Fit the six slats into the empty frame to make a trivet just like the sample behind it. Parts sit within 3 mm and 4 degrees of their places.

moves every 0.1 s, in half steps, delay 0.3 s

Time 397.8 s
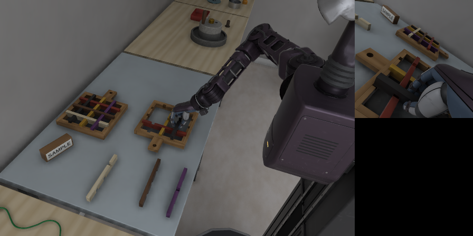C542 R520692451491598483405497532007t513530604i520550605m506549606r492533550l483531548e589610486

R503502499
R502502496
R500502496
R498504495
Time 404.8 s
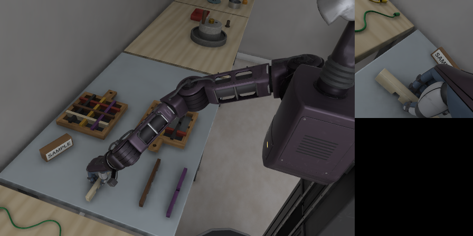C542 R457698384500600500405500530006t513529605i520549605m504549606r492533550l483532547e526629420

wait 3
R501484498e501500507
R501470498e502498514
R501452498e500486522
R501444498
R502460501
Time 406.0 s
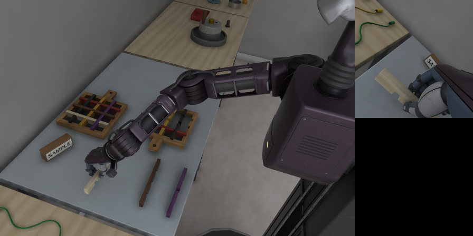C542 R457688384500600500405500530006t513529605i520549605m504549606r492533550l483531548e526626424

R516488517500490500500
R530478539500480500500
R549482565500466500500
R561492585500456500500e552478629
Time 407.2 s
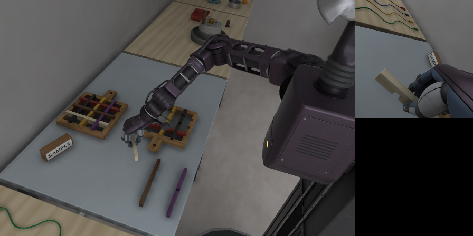C542 R481685417499600500404499472006t513529605i520549605m504549606r492533550l483531548e548615467

R540500559500472500500e543486525
R545500564500468500500e569528531
R554500572500460500500e585550532
R564498584500454500500
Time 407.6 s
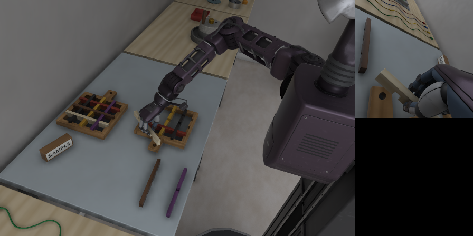C542 R494685434500600499418499443006t513529605i520549605m504549606r492533550l483531548e559603477

R569498588500450500500
R567498587500450500500
R562500583500454500500
R552506572500460500500
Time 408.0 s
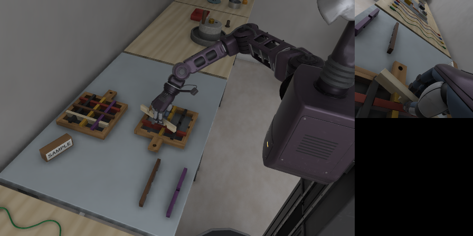C542 R507685452500600498439499421006t513529605i520549605m504549606r492533550l483531548e574610483

R537516549500470500500
R523522526501482498500
R509514509
R502504501
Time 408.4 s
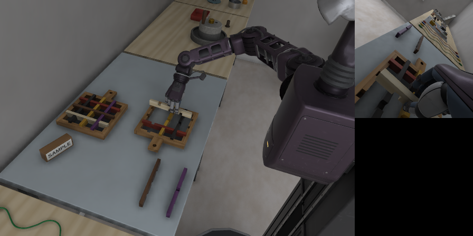C542 R519686468500600497466498406006t513529605i520549605m504549606r492533550l483531548e582612484

hold
hold
hold
hold
hold
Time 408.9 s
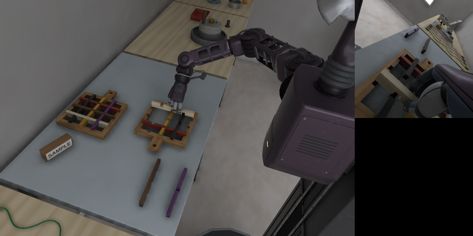C542 R521688471501600498471498404006t513529605i520549605m504549606r492533550l483531548e581614484

R499498497
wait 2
R500504496501500503500
R500510496502500505500
R500514496502500505500
R502516496
R502512496
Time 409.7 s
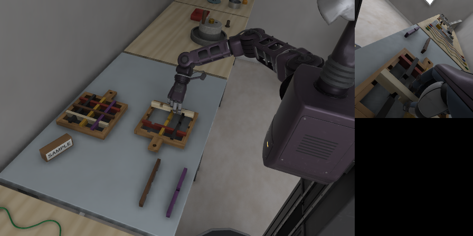C542 R520689470499600498471498404006t513529605i520549605m504549606r492533550l483531548e581614484

R501508498
R501504498
R500502496
R499502497
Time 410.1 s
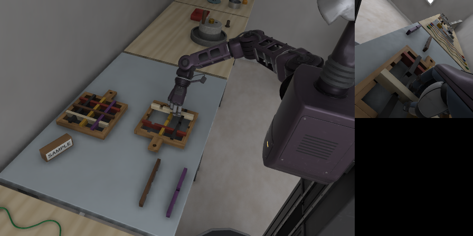C542 R520692470498600499471498404006t513529605i520549605m504549606r492533550l483531548e581615484

R498502499
R500502500
hold
R503502499
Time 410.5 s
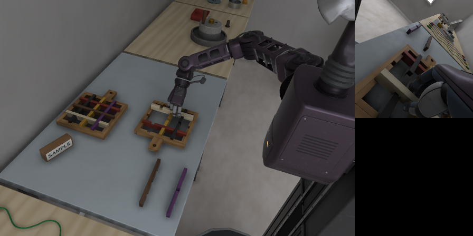C542 R520693470498600499471498404006t513529605i520549605m504548606r492533550l483531548e581616483

R504504497
R502510496
R499514497e493504497
R499512497e490502497
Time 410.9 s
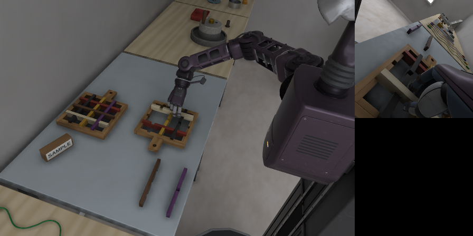C542 R521693470498600499471498404006t513529605i520549605m504548606r492533550l483531548e581616483

hold
hold
hold
Rt501510497i499495498m500495498
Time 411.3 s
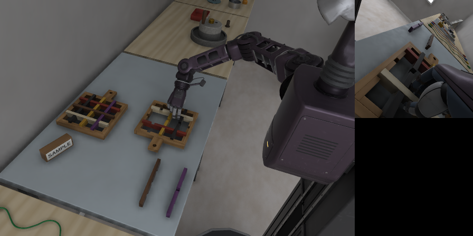C542 R520696470498600499471498404006t513529605i520549605m504548606r492533550l483531548e580617483

R501502498t500499500i500499500m500499500
Rt500498500i500502500m500502500
R501498498t500496500i500504500m500504500
R500494500t500492500i500510500m500510500r500500501l500501501
R499484497t500493499m500508499r500500503
R501462489500496500500t500496499i500505500l499501500
R501442474500488500500m501501500r500501503l500501501
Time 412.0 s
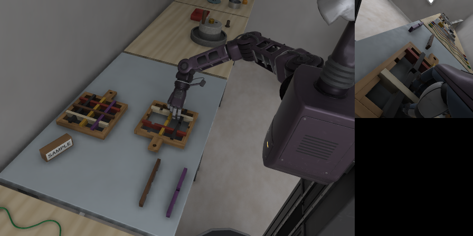C542 R520696470498600499471498404013t513526605i520552605m504551606r492533550l483531548e580617483

R502448436500468500500i499499500m501500500r500501503
R504468400501448498500r500500502
R503486377501436498500l500501501e449498487
R503496373501432498500r500500501e433502479
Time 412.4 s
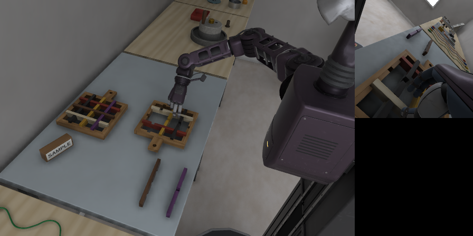C542 R520689468498600499474498403025t513520604i521559605m505558605r492533553l482532549e581613484

R504498371500430500500e423510470
R504498371500432500500e417516460
R505498369500432500500e409514450
R506500372501432498500e401510437
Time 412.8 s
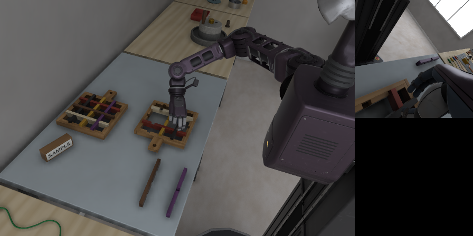C542 R521685445499600499517499401024t513520604i520558605m505558605r492533555l482533550e572613482

R505500369501432498500e390498419
R504498371500434500500e387482402
R504500380500438500500e400476394
R508504391500442500500e414482388
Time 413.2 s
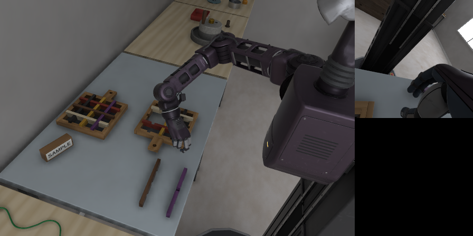C542 R522685418500600499562500422024t513520604i520558605m505558605r492534556l482533550e553615471

R507514417500456500500
R503524446500472500500
R503518475500486500500
R502506492
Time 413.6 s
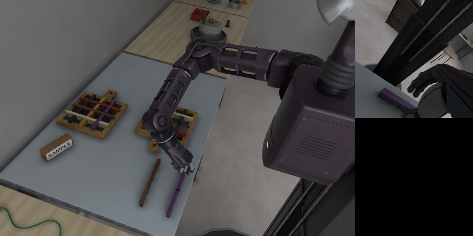C542 R523686391500600500592500461024t513520604i520558605m505558605r492534556l482533550e531612449

hold
hold
R501516498
R503534499
